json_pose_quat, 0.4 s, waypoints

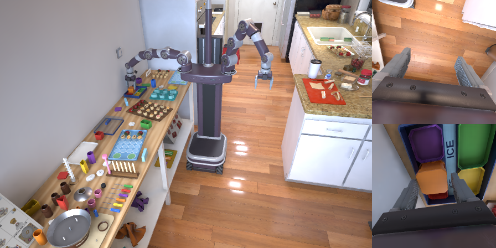R -3 -755 60, 8 -6 -99, 7 100 -5, 70. L 295 456 293, 0 0 -100, 0 100 0, 94. Base. Camera 2014 309 1154, -79 -21 -58, -22 97 -5
{"right": {"position": [-0.003, -0.755, 0.060], "rotation": [0.042, 0.032, 0.998, -0.027], "gripper": 0.070}, "left": {"position": [0.295, 0.456, 0.293], "rotation": [0.000, 0.000, -1.000, 0.000], "gripper": 0.094}, "base": [0.000, 0.000, 0.000]}

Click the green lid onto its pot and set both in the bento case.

{"right": {"position": [-0.003, -0.755, 0.085], "rotation": [0.044, 0.033, 0.998, -0.026]}, "left": {"position": [0.296, 0.457, 0.294]}}
